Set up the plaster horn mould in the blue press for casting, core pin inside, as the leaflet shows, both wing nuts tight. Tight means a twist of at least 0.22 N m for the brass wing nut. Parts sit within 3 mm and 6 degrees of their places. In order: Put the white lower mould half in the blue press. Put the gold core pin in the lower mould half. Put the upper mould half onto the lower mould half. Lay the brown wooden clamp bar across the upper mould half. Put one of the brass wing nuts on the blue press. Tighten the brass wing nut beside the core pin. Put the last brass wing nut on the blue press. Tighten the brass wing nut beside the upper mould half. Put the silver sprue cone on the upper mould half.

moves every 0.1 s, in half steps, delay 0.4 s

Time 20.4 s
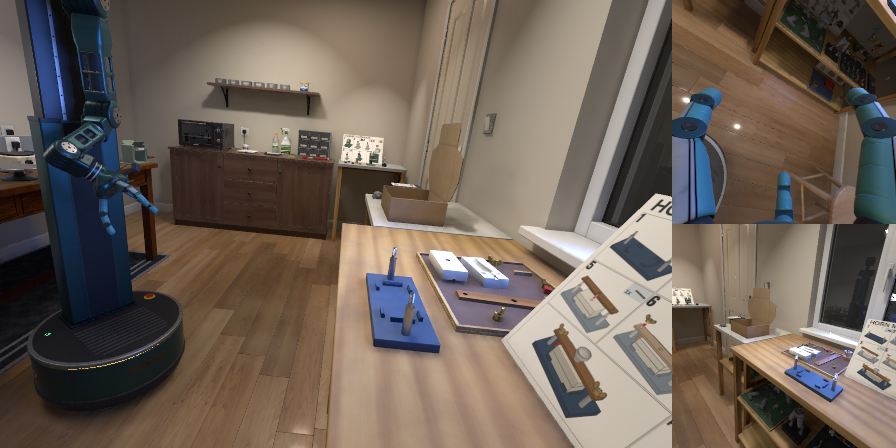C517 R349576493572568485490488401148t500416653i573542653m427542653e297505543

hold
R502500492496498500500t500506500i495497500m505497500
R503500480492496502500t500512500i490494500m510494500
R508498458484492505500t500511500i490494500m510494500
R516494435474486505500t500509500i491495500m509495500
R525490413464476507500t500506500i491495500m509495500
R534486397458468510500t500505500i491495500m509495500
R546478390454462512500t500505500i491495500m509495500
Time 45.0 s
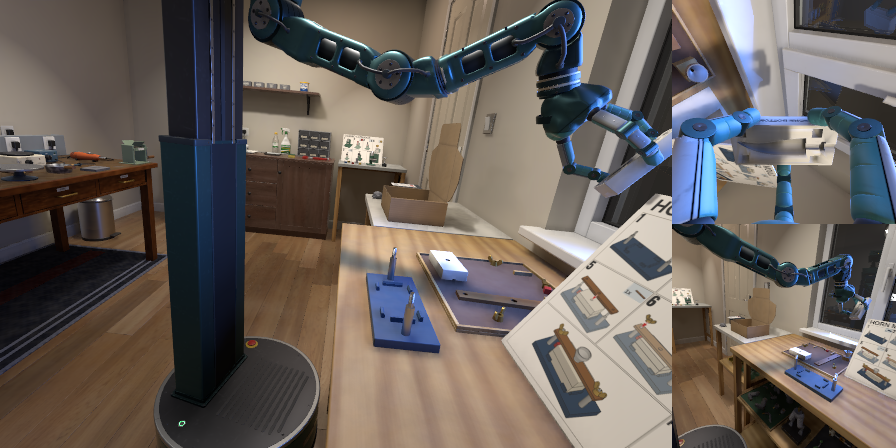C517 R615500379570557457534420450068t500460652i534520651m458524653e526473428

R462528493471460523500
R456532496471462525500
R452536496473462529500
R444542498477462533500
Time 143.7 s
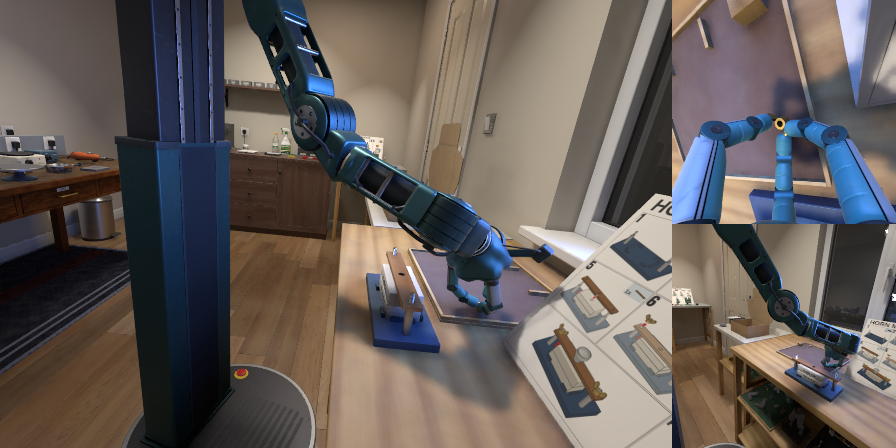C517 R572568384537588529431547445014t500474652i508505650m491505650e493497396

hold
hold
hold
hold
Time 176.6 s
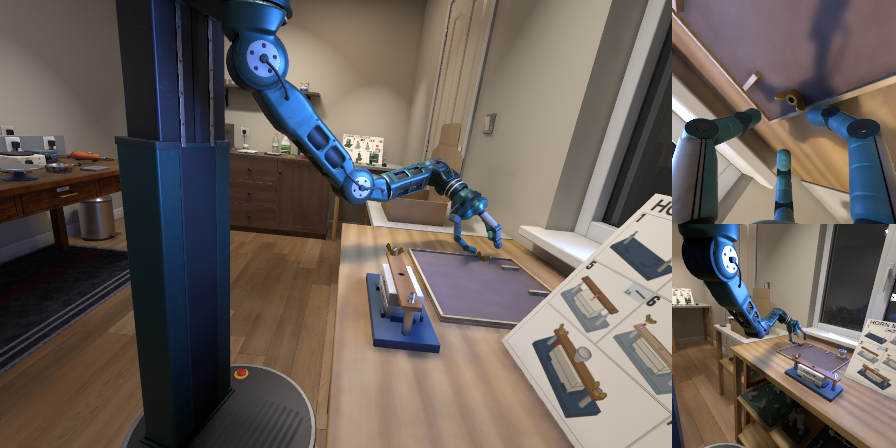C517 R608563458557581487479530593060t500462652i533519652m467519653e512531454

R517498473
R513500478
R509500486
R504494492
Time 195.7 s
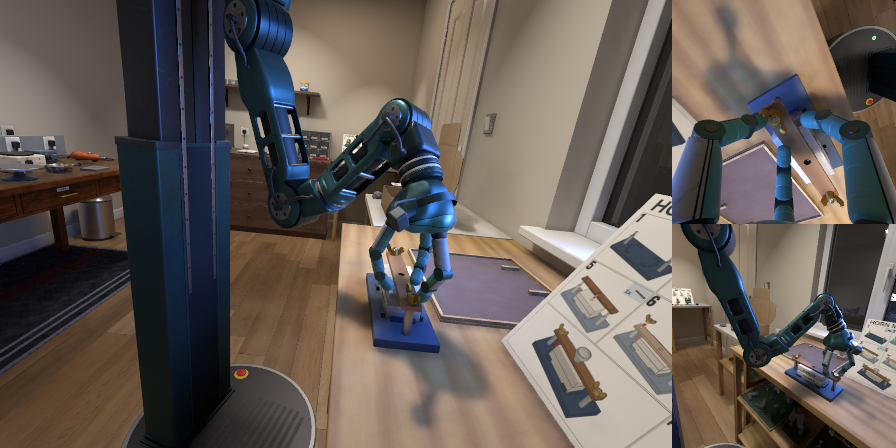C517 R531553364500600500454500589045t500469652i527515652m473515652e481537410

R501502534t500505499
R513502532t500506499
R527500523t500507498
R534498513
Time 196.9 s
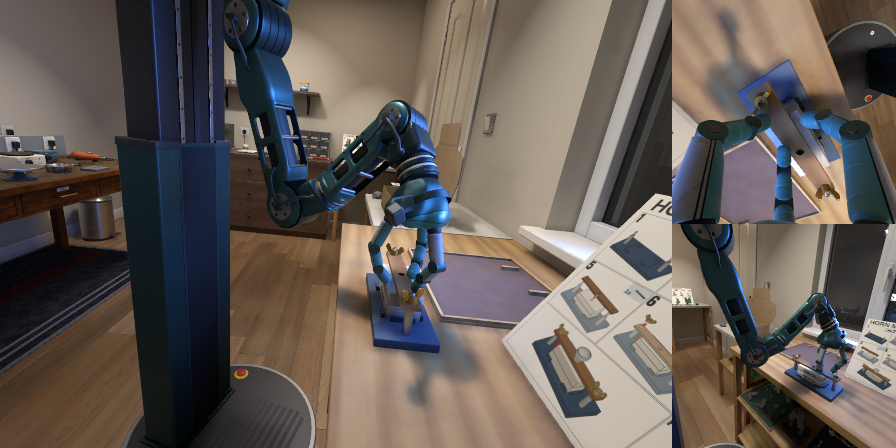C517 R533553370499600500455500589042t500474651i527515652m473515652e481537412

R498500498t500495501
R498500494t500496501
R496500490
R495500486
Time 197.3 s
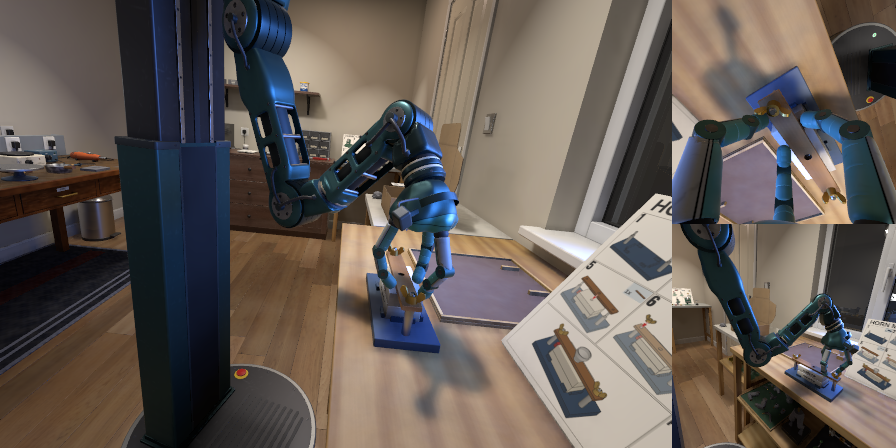C517 R533553367500600500454500589044t500470652i527515652m473515652e482536411

R494500488
R492500488
R490500490
R490500492t500499500
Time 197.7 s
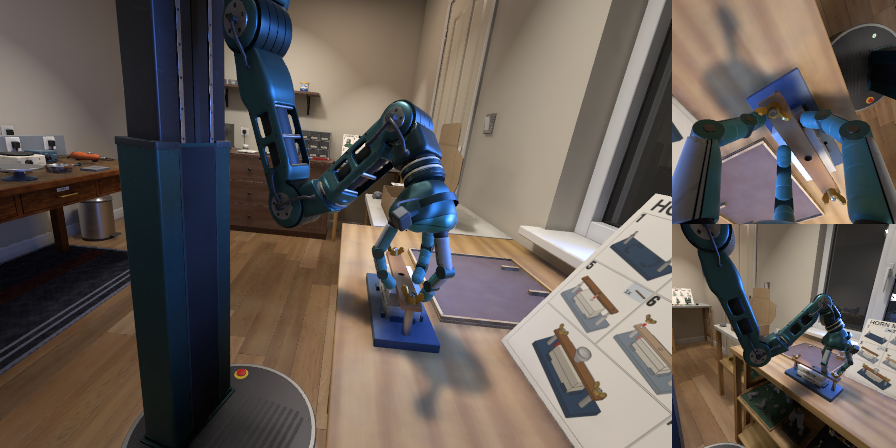C517 R533553366500600500454500589046t500468653i527515652m473515652e482536411

R488500494
R486500495
R486500497t500501500
R486500499
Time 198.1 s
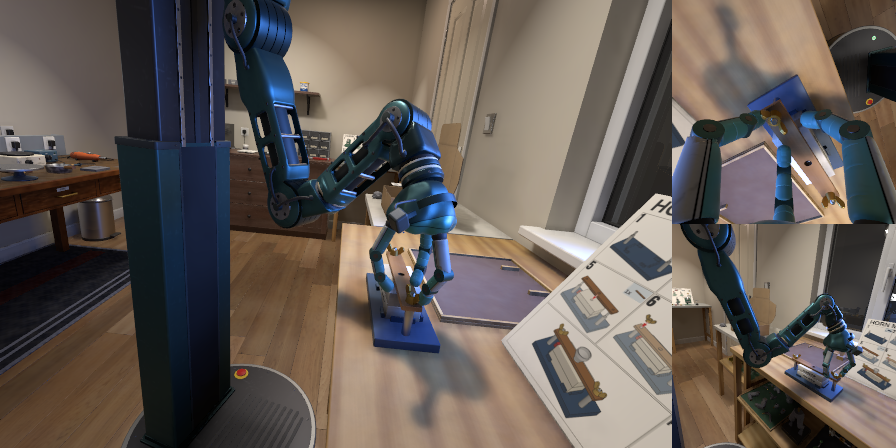C517 R532553364500600500454500589047t500467653i527515652m473515652e481536410

R484500501t500502500
R484502501
R502500500500500500500t500503499
Rt500504499
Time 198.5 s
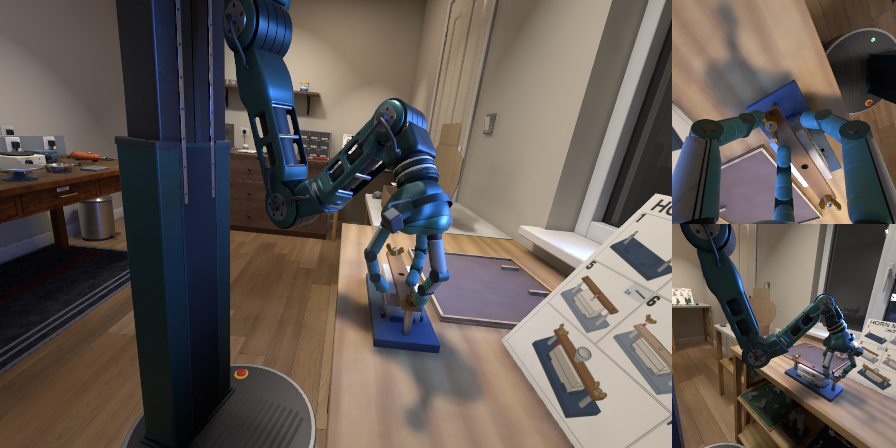C517 R530553363500600500454500589047t500466653i527515652m473515652e480537410

Rt500504499
hold
hold
hold
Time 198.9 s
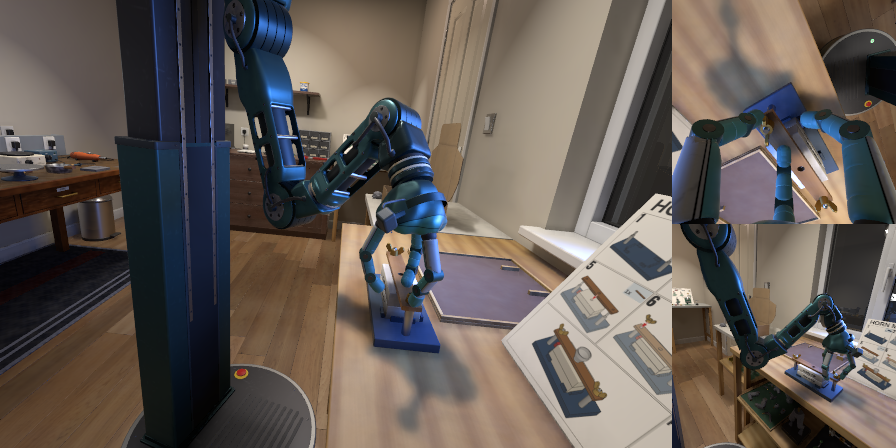C517 R528553363500600499454501589048t500465653i527515652m473515652e479537410

R500490502
R500480502
R500470500t500503499
R498468500
R500470500t500501500
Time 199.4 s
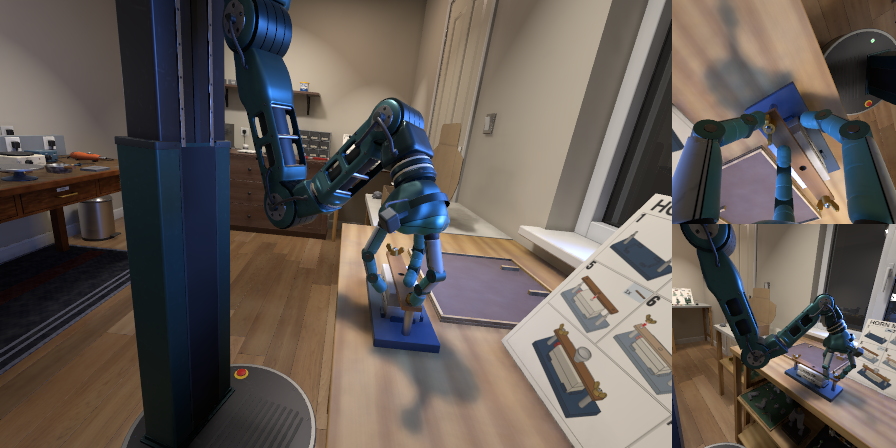C517 R529553363500600500454500589046t500468653i527515652m473515652e480537410

R500476500t500499500
R500484500t500498500
hold
hold
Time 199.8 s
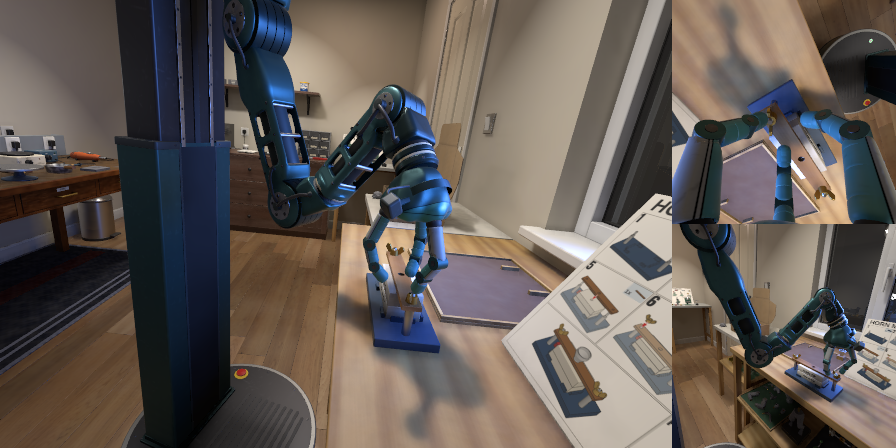C517 R529548363500600500454500589044t500470652i527515652m473515652e482536408

hold
R500496500
R500484500e500482500
R500466500e500464500
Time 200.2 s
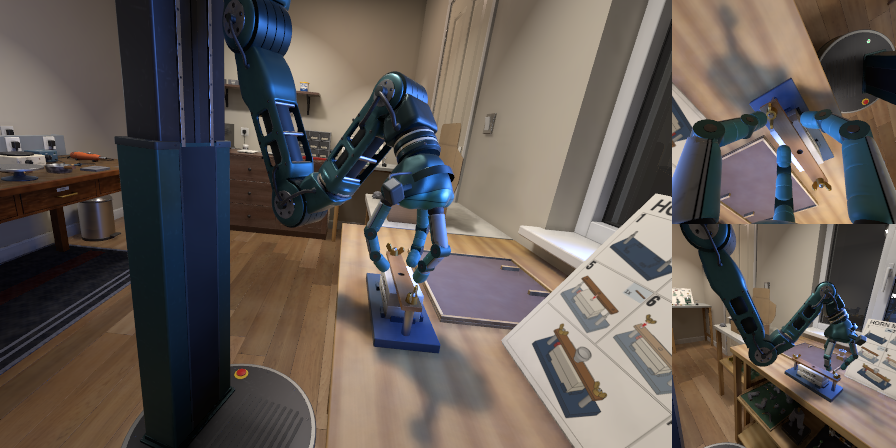C517 R529544363500600500454500589045t500469652i527515652m473515652e484535407

R500452500e502454498
R500448500e506454496
R500450500e504456496
R500460500e498458500
R500476500e492466506
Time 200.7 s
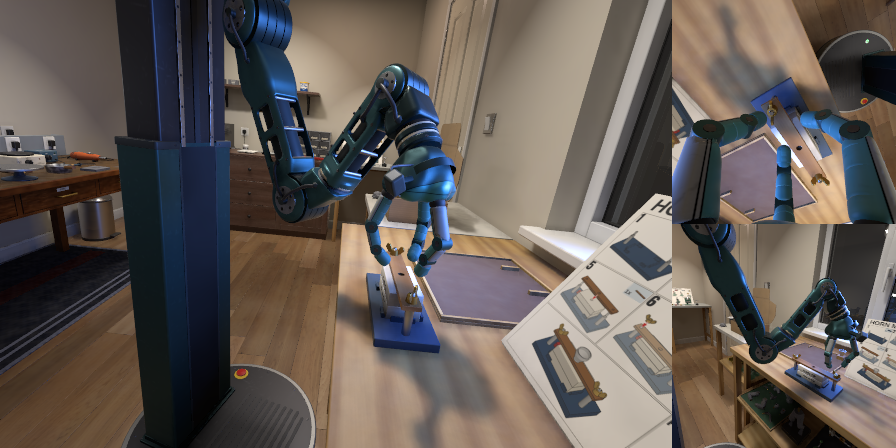C517 R529541363500600500454500589045t500468652i527515652m473515652e485531406

hold
hold
hold
hold
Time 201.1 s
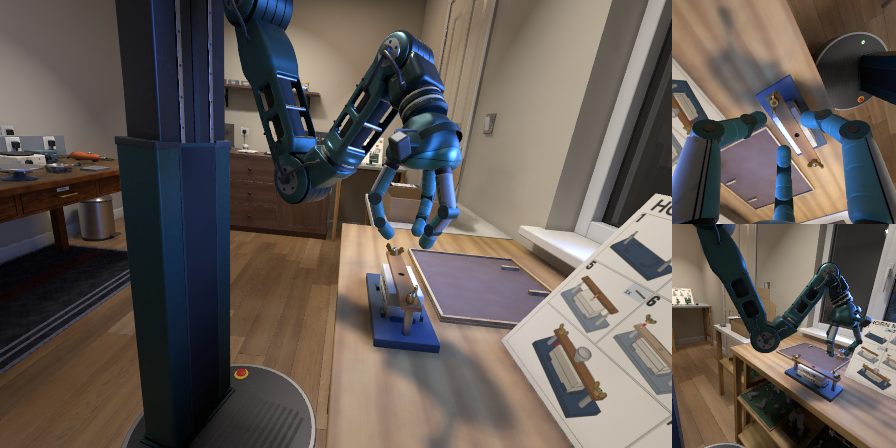C517 R529532363500600500454500589045t500468652i527515652m473515652e485522406

hold
R500498500502506494500t500504500i496497500m504498500
R502498498506512488500t500510500i491495500m509495500
R502502496511520480500t500511500i491495500m509495500
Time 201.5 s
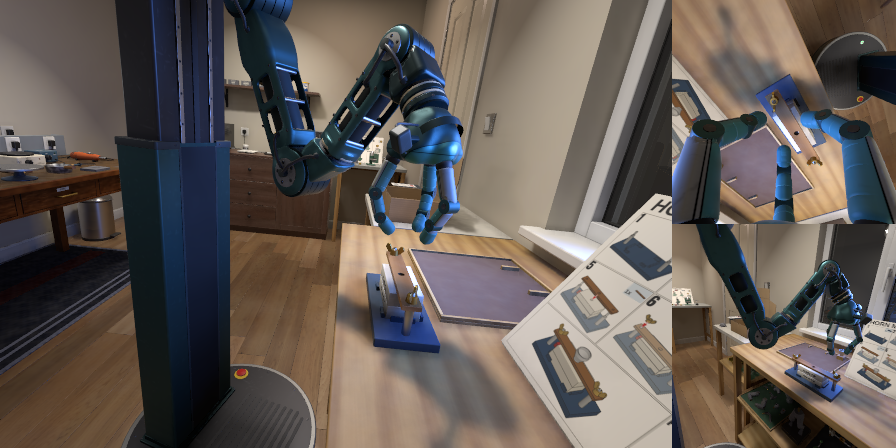C517 R529530363500600500454500589045t500468652i527515652m473515652e484520407

R504504494517528471500t500507498i490494496m509495497
R504510494523538465500t500501500i498499500m501499500
R506516492529544459500t500503499i496497498m504498498
R506528492533544459500t500513495i485491492m516491492
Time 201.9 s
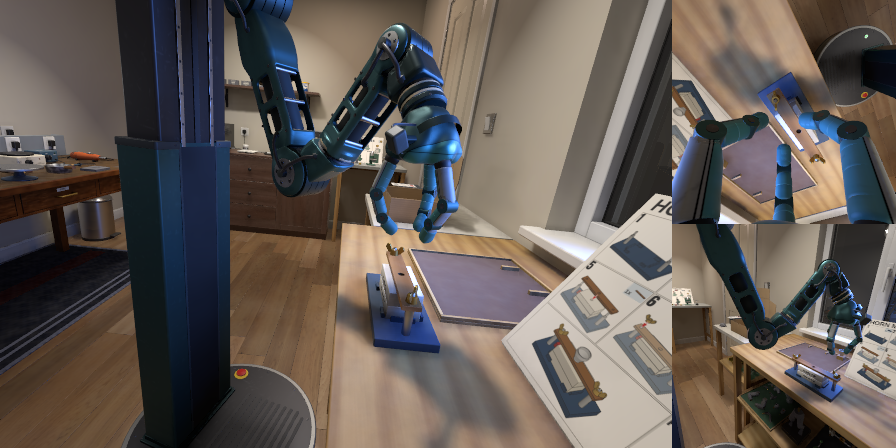C517 R529530363504600501458501591037t500473652i523513653m477514652e484520406

R506538492535542461500t500500501i501500501m499501501
R506546496531536467500t500505498i493496497m507496497
R506548496525528473500t500494503i509505505m492505505
R504540498517518481500t500496502
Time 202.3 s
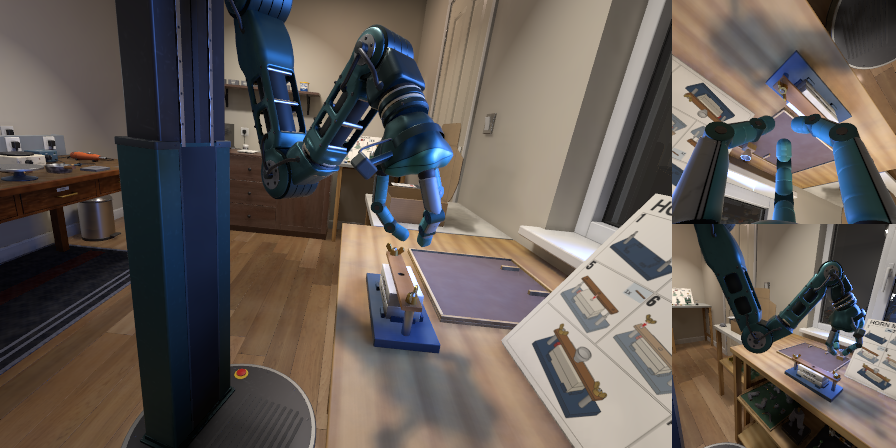C517 R531532362529595512481493598022t500480651i516509651m483510651e478522406

R502530498512510490500
R500518500
hold
hold
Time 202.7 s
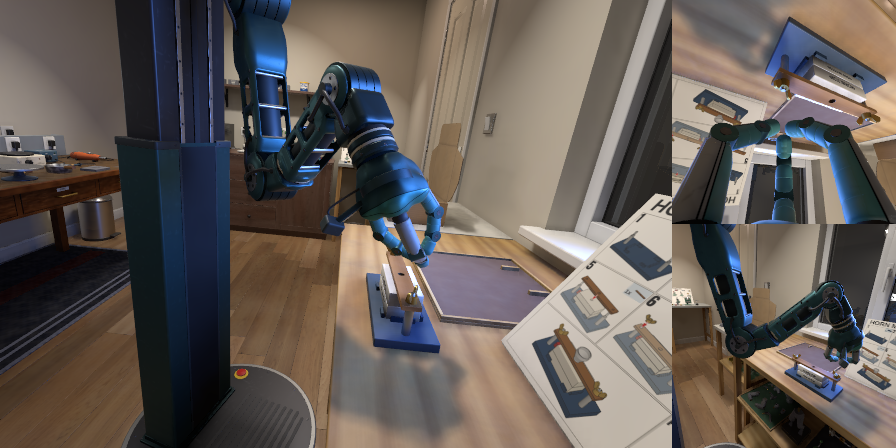C517 R533540361556580521502473596008t500485650i510506649m490506649e469525411

hold
R502512500
R504524500
R502530500
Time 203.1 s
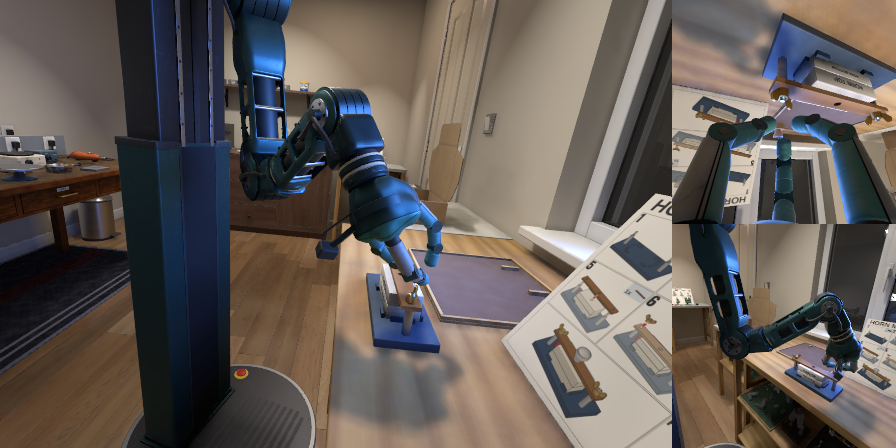C517 R533544361560576523505467594022t500481652i517510652m483510652e467525413

R500528500
R500522500
R500516500500502500500
R500510500500508500500
R500506502500516500500
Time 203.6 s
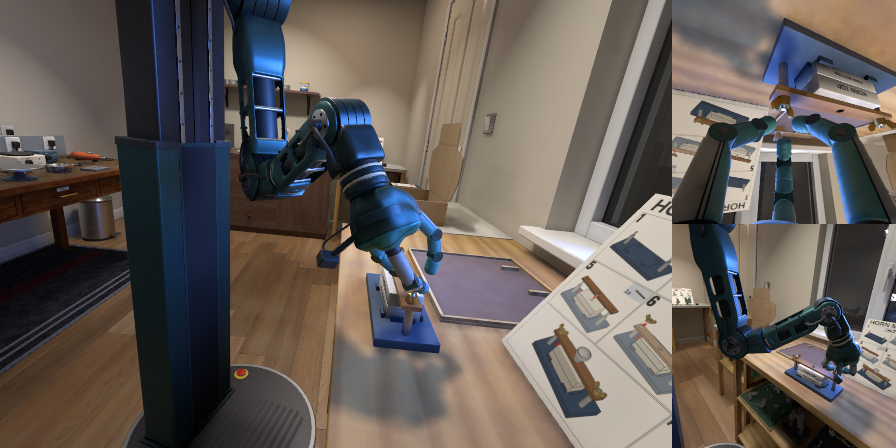C517 R534547361560577523505468594022t500481652i517510652m483510652e466526414

R500504502500526500500
R500502502500534500500
R500500502500534500500
R498500502500532500500
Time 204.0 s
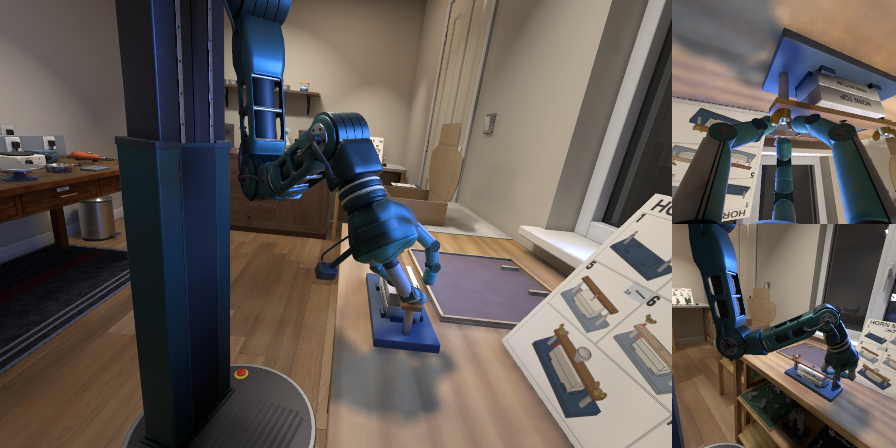C517 R534552361560577522507468594022t500481652i517510652m483510652e465526415

R498500502500530500500t500501500
R498500502500530500500
R498500502500528500500
R498500504500526500500t500502499
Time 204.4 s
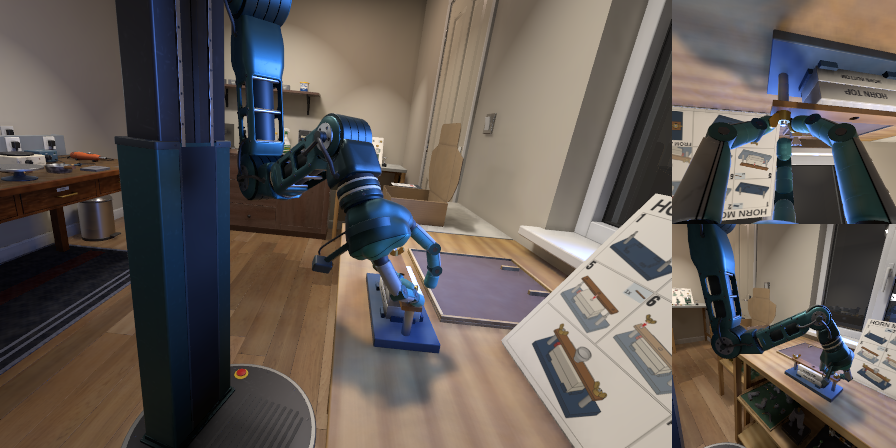C517 R534552361564577510525468591022t500480652i517510653m483510652e463527419

R498500504500524500500i499499500
R498500504500524502500t500503499
R498500504502524502500i498499499
R498500504502524500500
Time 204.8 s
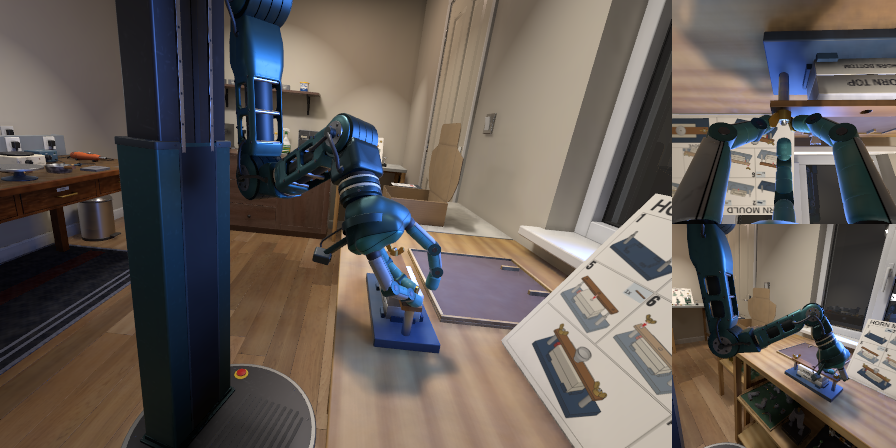C517 R534552360564576494545468583023t500479653i518510653m483510652e462527422

R498502504500524500500t500504498
R498502504500524500500
R498500506502526500500i497498499
R498500506502526502500t500504498
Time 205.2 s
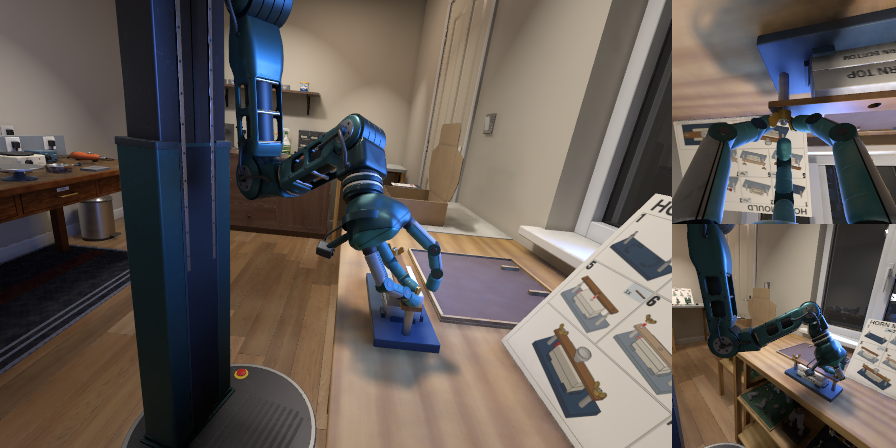C517 R534552360563577485557468576024t500479653i518510653m483510652e462527423

R498500506502526502500i496498499
R498500506502526500500
R498502506502526500500t500505498i495497499
R500502506500524500500
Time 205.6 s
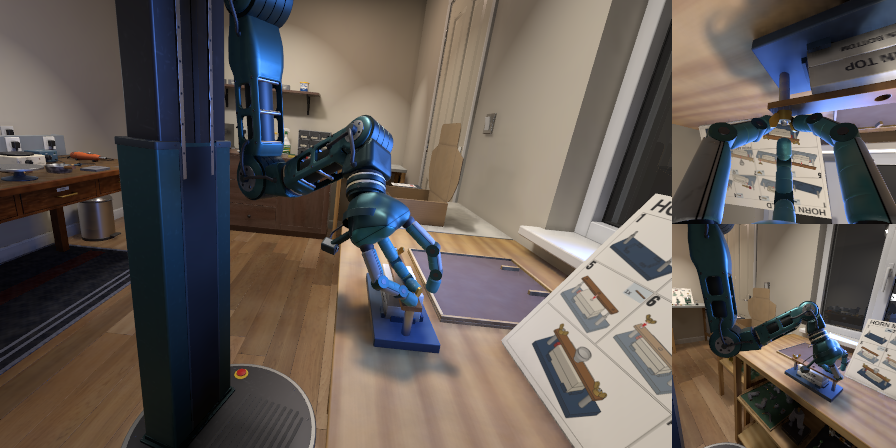C517 R534552360559576473571468563024t500479653i518511653m483510652e463527423

hold
R500500506502506502500i494496499
Rt500506497i494496498
Ri493496498
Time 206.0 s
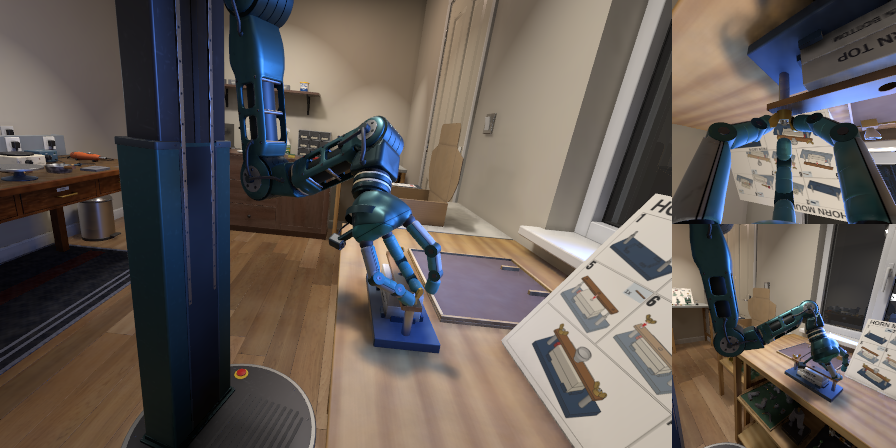C517 R534552359553576463580468550024t500479653i519511653m483510652e465527422

hold
R498502506500492500500i493496498
R498502506500482500500t500507497
R498500504502476500500i493496498
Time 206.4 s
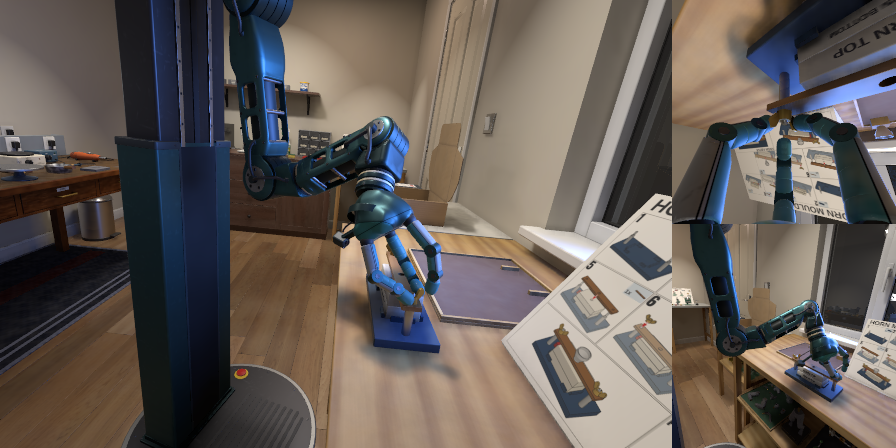C517 R534552359551576460583468545024t500479653i519511653m483510652e466526422

R498500504502474500500i493496497
R498500504500474500500t500506497
R500500502500474500500
R500498502500472500500
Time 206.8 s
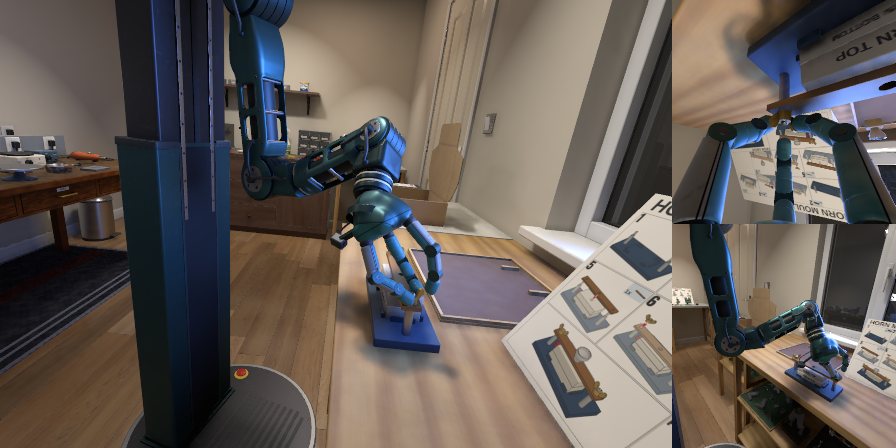C517 R534552359553576463580468550023t500480653i517510653m483510652e465527422

R500498502500472500500i497498498
R500496500500472500500i498499499
R500492500500472500500t500503499i499500500
R500484500500474500500t500501500i501501500
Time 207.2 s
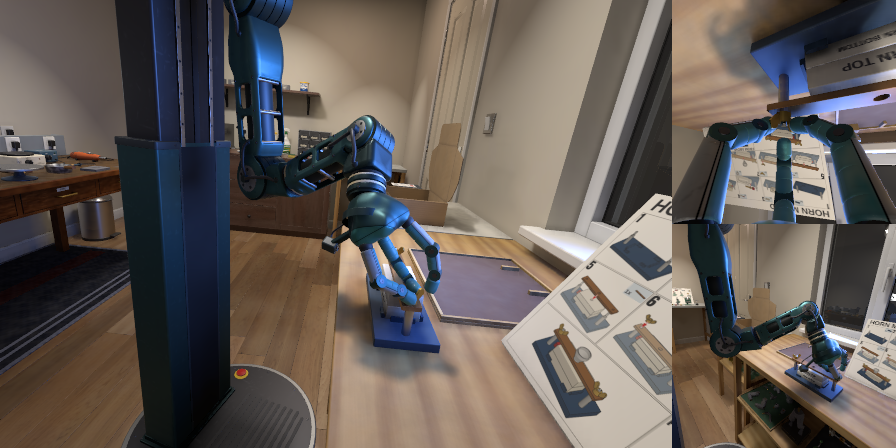C517 R534552360559576474570468564019t500482652i514508652m483510652e463527423

R500478500500476500500t500498501i504502501
R500474498500478500500t500496502i504502502
R500474498500480500500t500496502
R500476498500482500500i502501501
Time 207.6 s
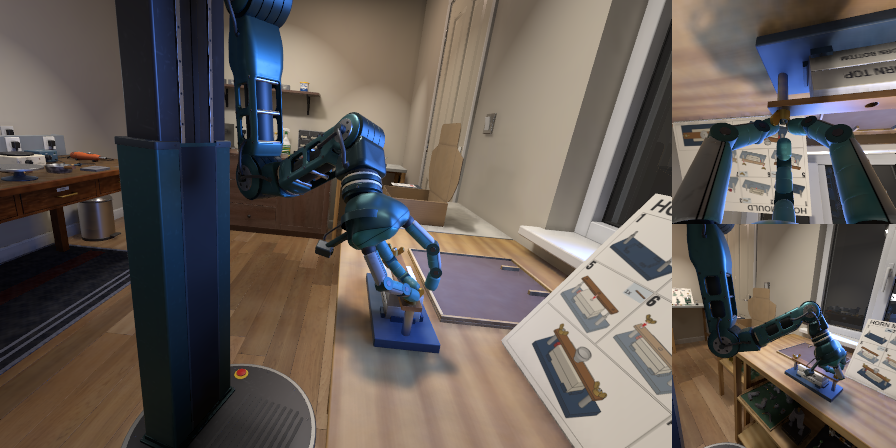C517 R534552360563577487555468577015t500485650i512507651m483510652e462527423

R500480500500484500500
hold
R500496500
hold
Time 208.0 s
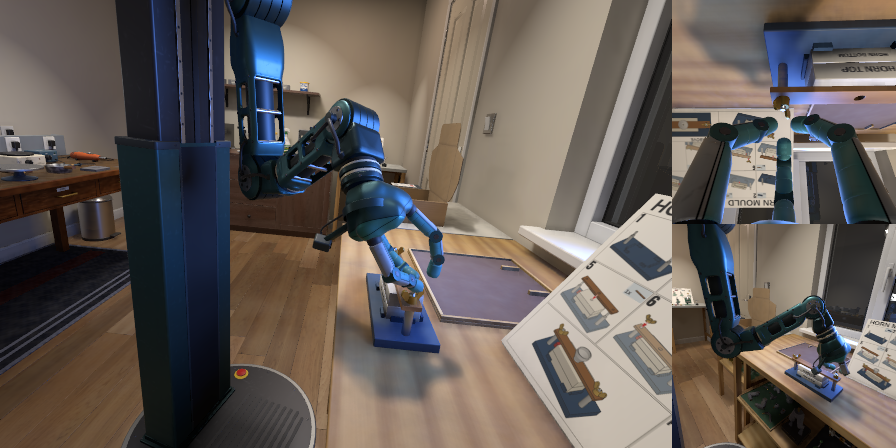C517 R534547361564577496544468584020t500483652i515509652m483510652e464527420

hold
R504488502502504496500t500494500i505503500m495503500
R510476504504510490500t500489500i509505500m490506500
R518464505509520482500t500487500i511506500m489506500
R526456509515528473500
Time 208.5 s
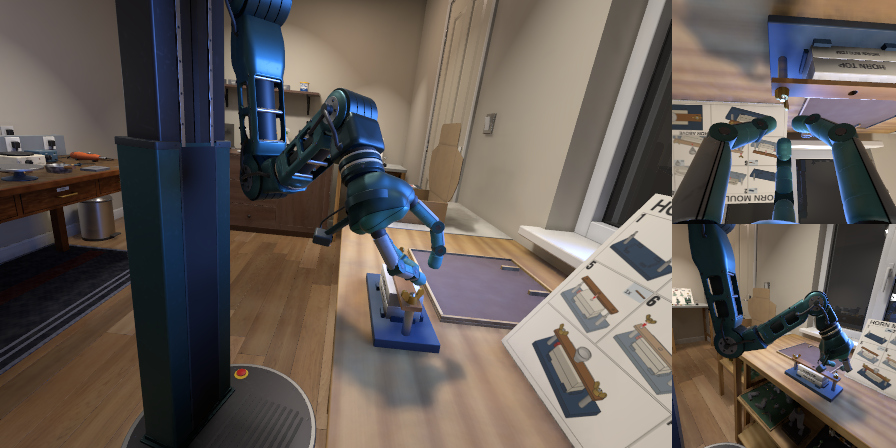C517 R534544361564577502536468588022t500481652i517510653m483510652e465526418

R537452515521538465500
R543456516527546459500m498501500
R545466516530550455500
R547474518530552455500
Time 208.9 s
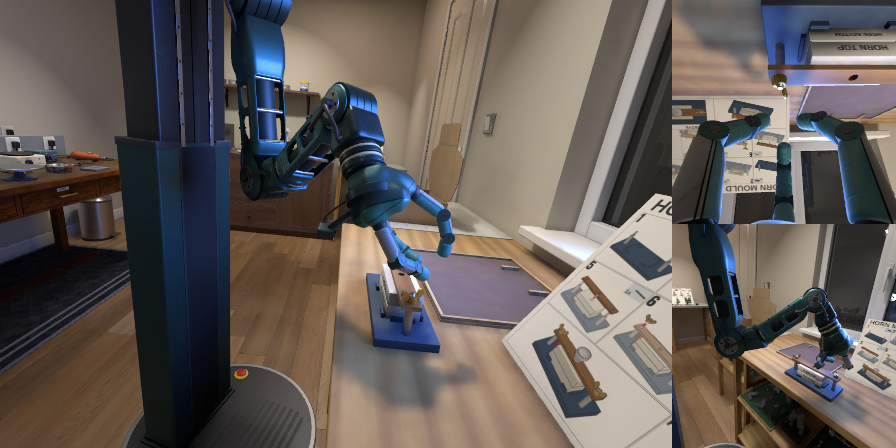C517 R536540361569572499540462584041t500471653i524514653m475514652e465526418

R549480518532554455500
R551480518534554457500
R551484518537552459500
R551486516537552459500
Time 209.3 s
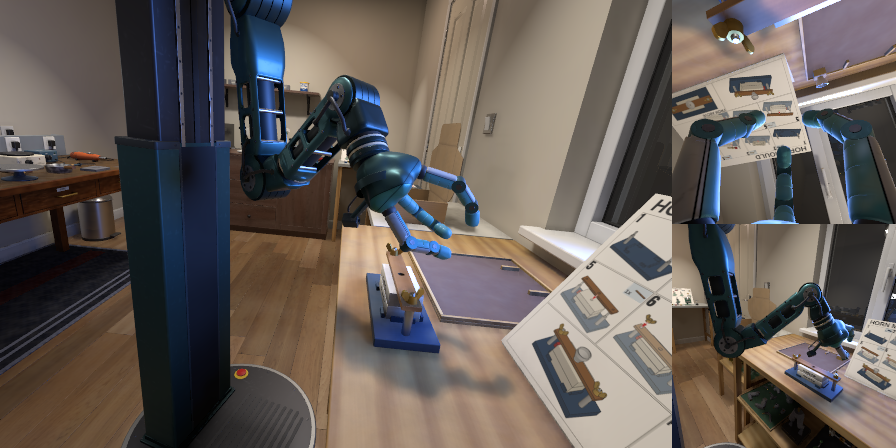C517 R545530364585551486549437560050t500467653i528516653m471517653e465526420

R549488516539552461500
R551488518541552460500
R551488518543552462500
R551490516543552464500
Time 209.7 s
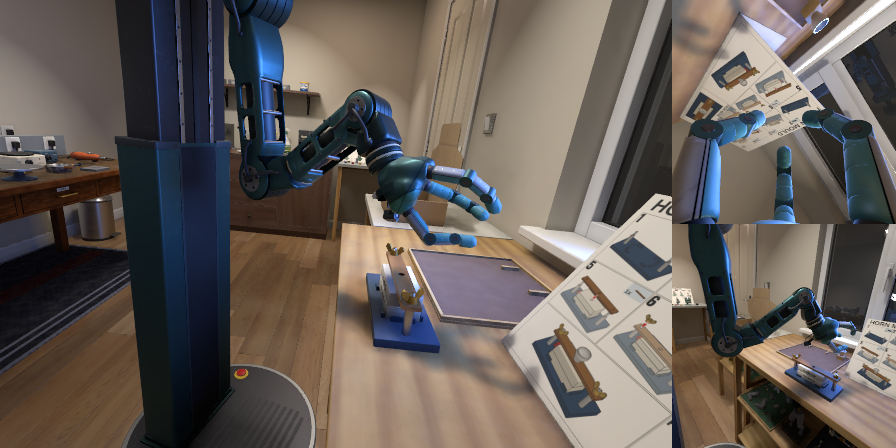C517 R555525367587531462542412524050t500466653i528516653m471517653e464527423

R551490516543552466500
R551490516545552468500
R551490516547552470500
R551492516547552470500
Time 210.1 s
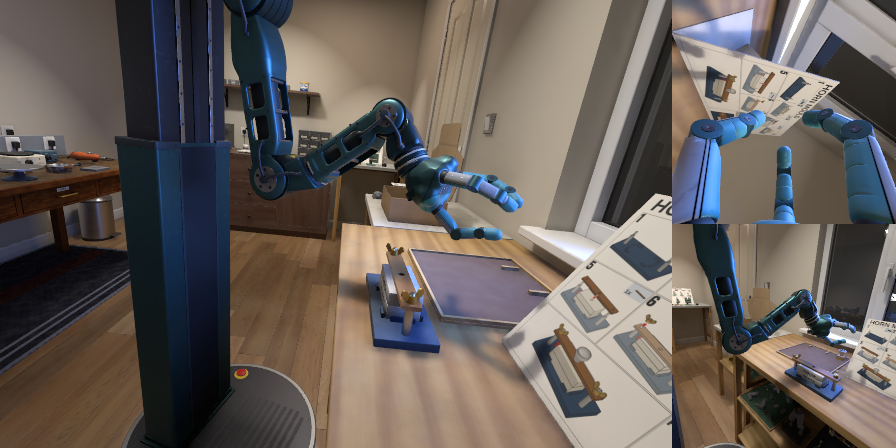C517 R564523370577522441521403490050t500466653i529516653m471517653e471526422

R551492514549552472500
R551492514549552474500
R551492514549552476500
R551492514551552476500
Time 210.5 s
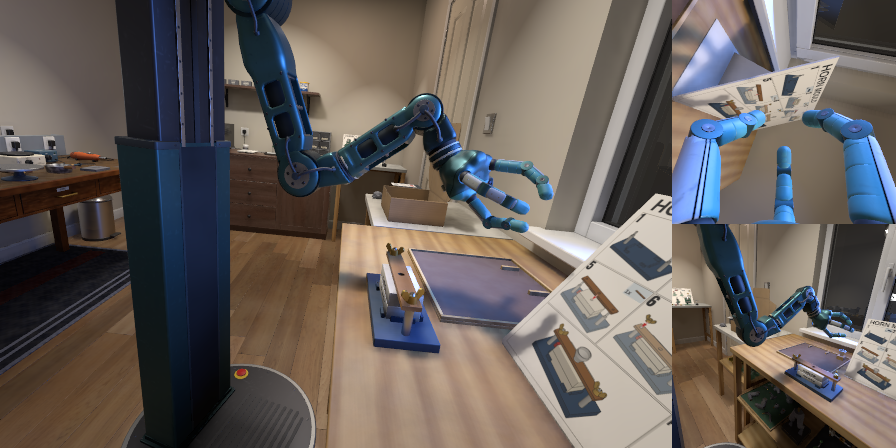C517 R575521373554530421483412456050t500466653i529516653m471517653e486522422

R550492512551550478500
R550494510553550480500
R548496510553552482500
R548494510553552482500
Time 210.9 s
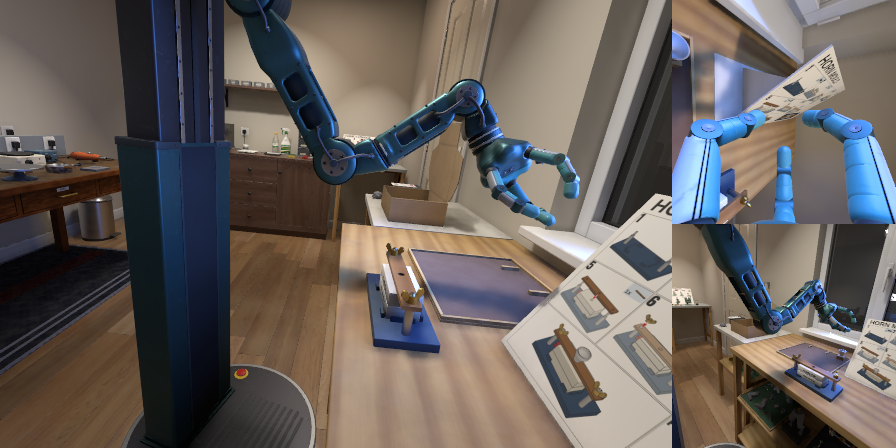C517 R586520376530550419449437442050t500466653i529516653m471517653e503513421

R548496510553552484500
R548496510554550486500
R546498510554550488500
R546500508554550488500
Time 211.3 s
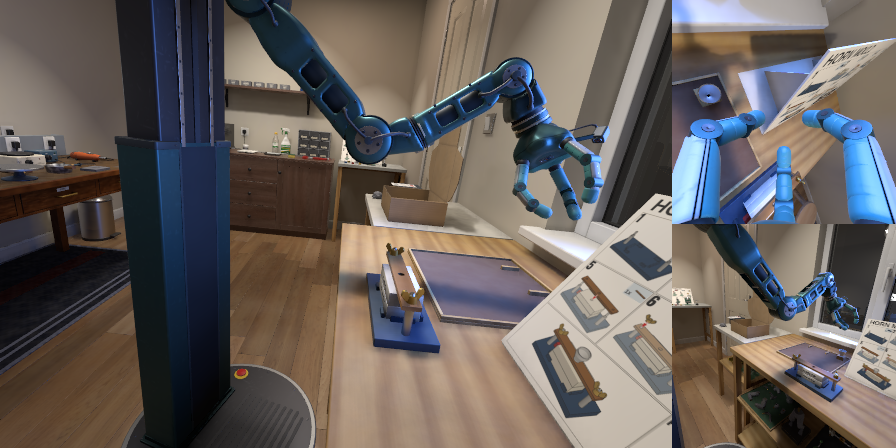C517 R596519379511575435421467449050t500466653i529516653m471517653e518501417

R540502507550546490500
R534504507542538492500
R524504505530526493500
R516504503520518495500
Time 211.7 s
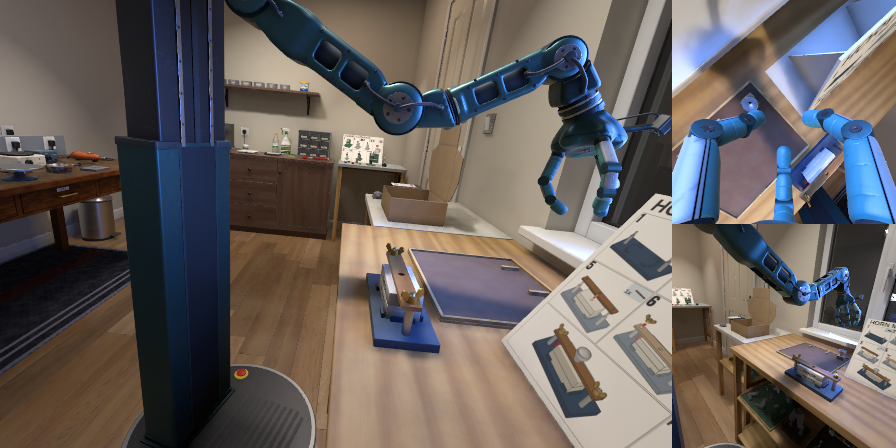C517 R605519382500594466404490475050t500466653i529516653m471517653e528486411

R508502502
hold
hold
hold
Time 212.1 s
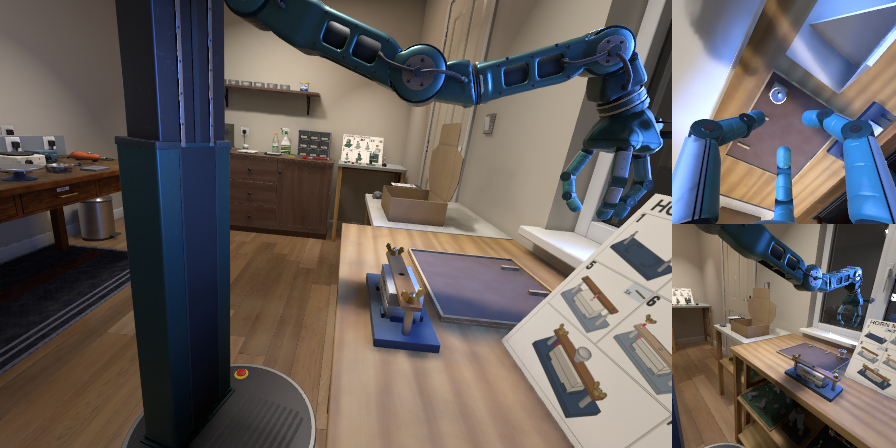C517 R613520385499600496400499501050t500466653i529516653m471517653e533473405

hold
R500508500e500508500
R500522500e500520498
R500536500e500534498
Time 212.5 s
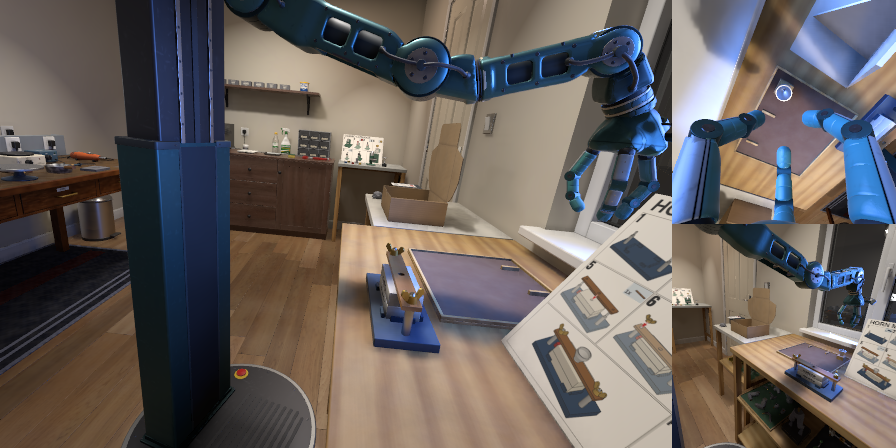C517 R614520385500600500400500505050t500466653i529516653m471517653e533472405

R500548500e500544498
R500556500e498548500
R500550500e498544500
R500542500e500542498
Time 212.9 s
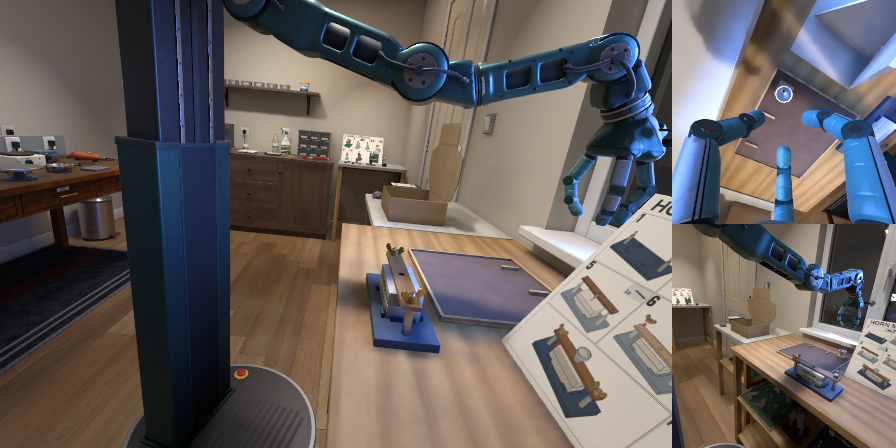C517 R614524385500600500400500505050t500466653i529516653m471517653e533474405

R500542500e500544498
R500546500e500546498
R500546500e500546498
R500544500e500544498
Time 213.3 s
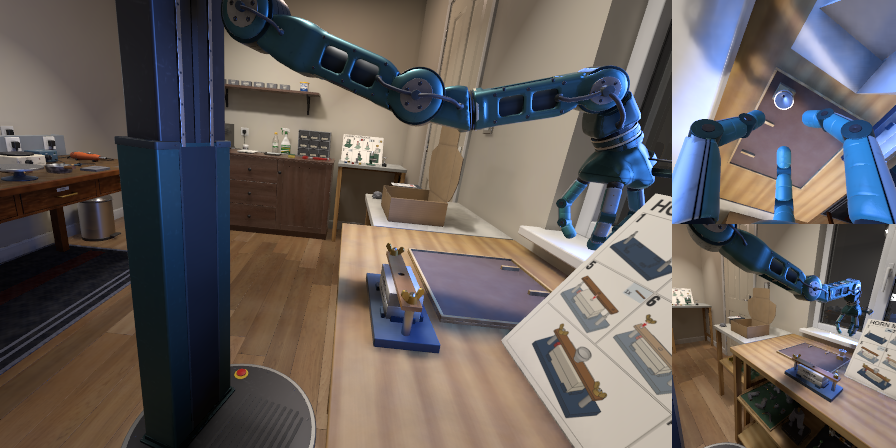C517 R614534385500600500400500505050t500466653i529516653m471517653e533483405

R500540500e500542498
R500538500e500542498
R500528500e500540498
hold
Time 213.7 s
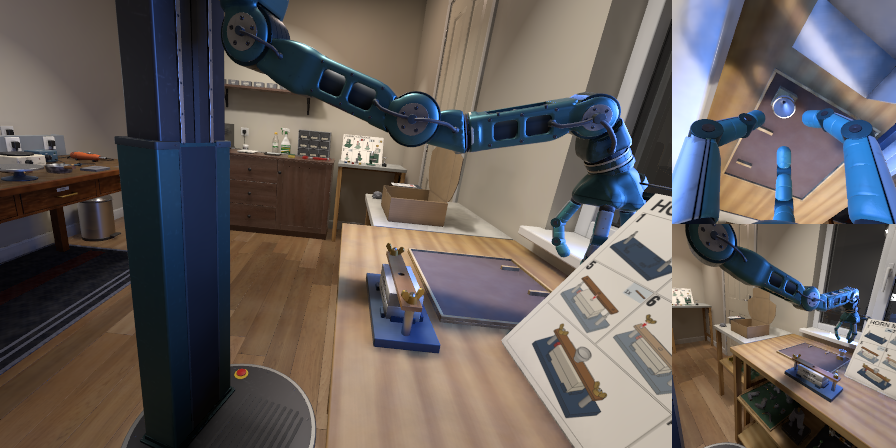C517 R614544385500600500400500505050t500466653i529516653m471517653e533492405

hold
hold
hold
hold
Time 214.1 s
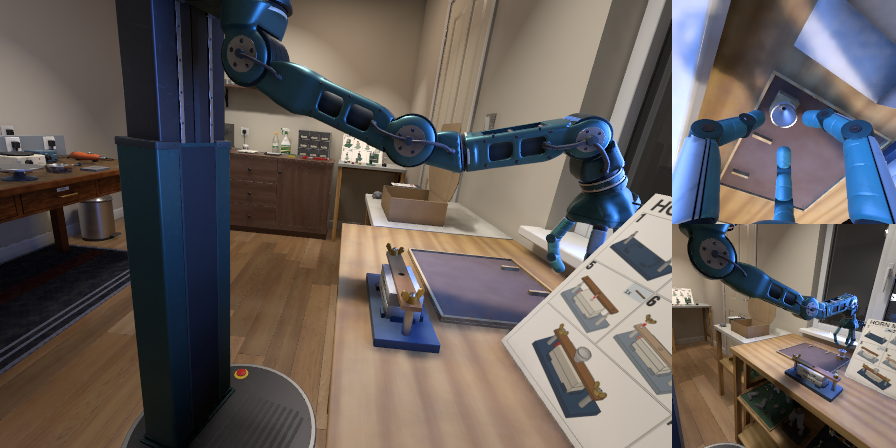C517 R614551385500600500400500505050t500466653i529516653m471517653e533501405

R500516500
R498530500502500500500
R498544502
R498546500
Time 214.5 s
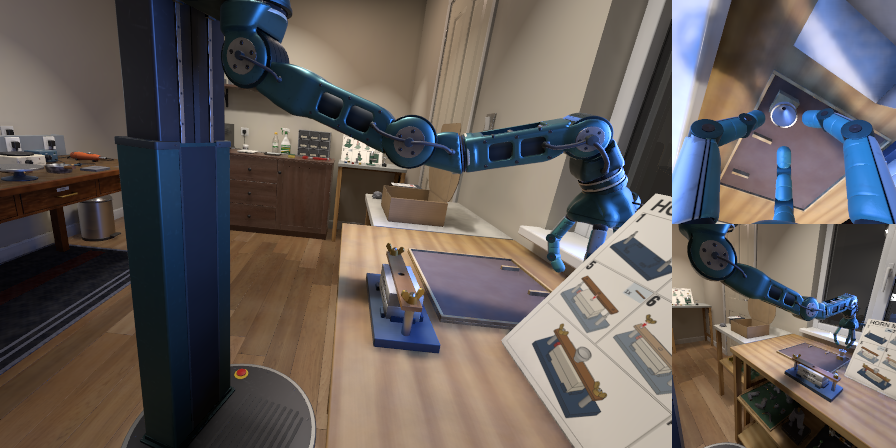C517 R614550385500600500400500505050t500466653i529516653m471517653e533501405

R498538502
R500522500
hold
R500502500
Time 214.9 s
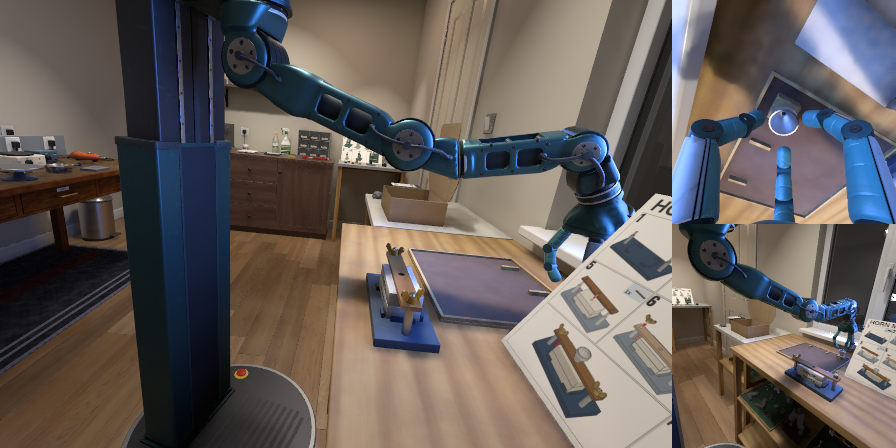C517 R614555385500600501400500505050t500466653i529516653m471517653e533503404

hold
R500500500
Rt500503500i497498500m503498500
Rt500509500i492496500m507496500
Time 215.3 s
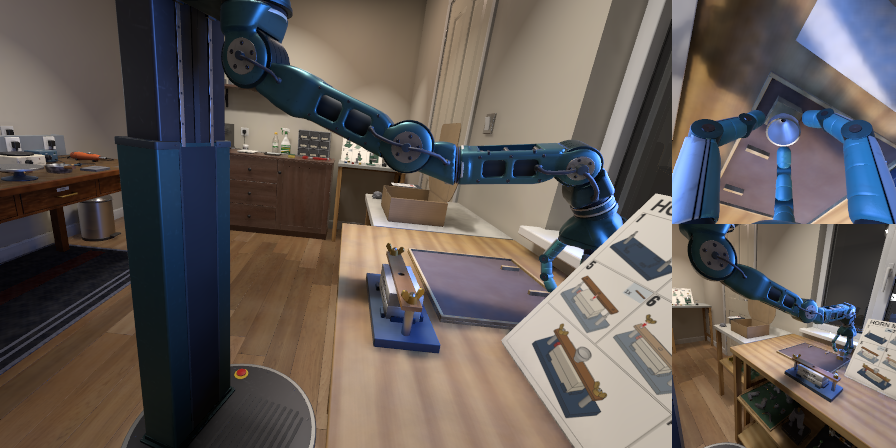C517 R613561385500600501400500505050t500466653i529516653m471517653e533504405

Rt500502499i498499499m502499499
Rt500505499i493496498m507496498
Rt500508497i489494496m511494496
Rt500511497i487493495m513493495
Ri488493495
